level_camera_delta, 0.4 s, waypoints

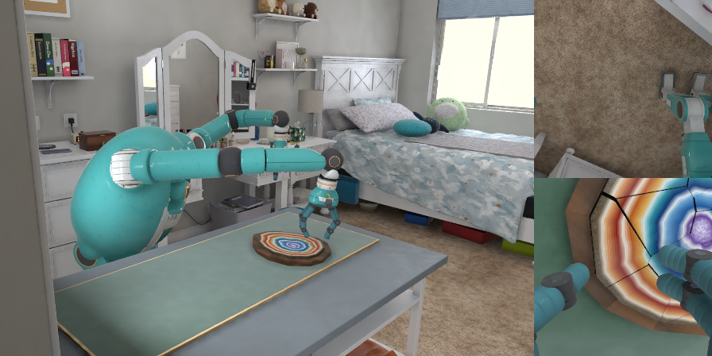R 166 510 1320, -14 99 -3, -98 -14 -10, 50, tips 0 -34 146, 12 33 147, -12 33 146. L 64 465 1906, 0 100 0, -25 0 -97, 126, tips 0 75 145, 12 -74 147, -12 -74 147. Base. Camera 575, 1 25 97, 100 -2 0

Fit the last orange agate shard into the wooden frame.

R496441494500500499559t500469500i500529500m500529500 B500500500
